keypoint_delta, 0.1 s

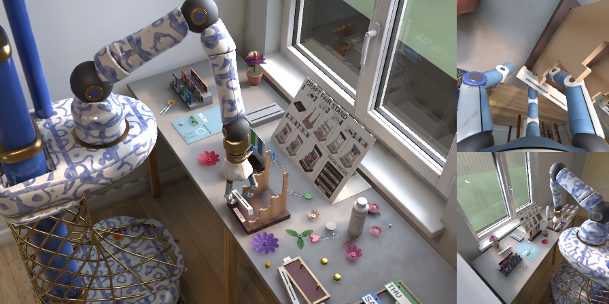R 32 1274 1163, 3 100 -7, 45 -8 -89, 43, tips 0 -43 147, 20 12 147, -20 12 147. Base. Camera 1320, 0 69 73, 100 0 0

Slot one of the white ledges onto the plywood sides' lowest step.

R499505502500502499504499492t500500500i500500500m500500500 B500500500
